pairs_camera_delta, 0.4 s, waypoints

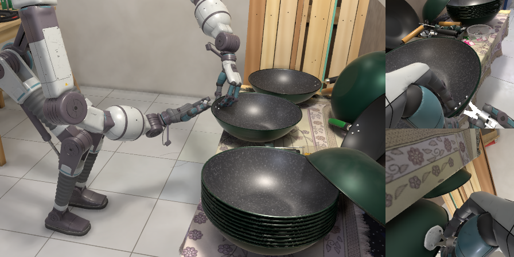R 54 -99 1748, 72 -31 -62, 53 -32 78, 17, tips 21 39 153, 30 75 154, 6 77 154. L 120 -118 1755, -37 87 32, -59 -48 64, 16, tips 22 -40 153, 30 -76 155, 6 -76 155. Base. Camera 1347, 2 -89 -46

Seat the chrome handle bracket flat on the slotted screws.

R: position x=+0 y=+0 z=+0 grip=-15 thumb thumb_x=+0 thumb_y=+15 thumb_z=-4 index index_x=+0 index_y=-7 index_z=-2 middle middle_x=+1 middle_y=-9 middle_z=-4 | L: position x=+0 y=+0 z=+0 rotation rx=-0.1 ry=-0.3 rz=-0.2 grip=-8 thumb thumb_x=+0 thumb_y=-3 thumb_z=+0 index index_x=+0 index_y=+2 index_z=+0 middle middle_x=+0 middle_y=+6 middle_z=+0 | base forward=+1 left=+0 turn_left=+0.0
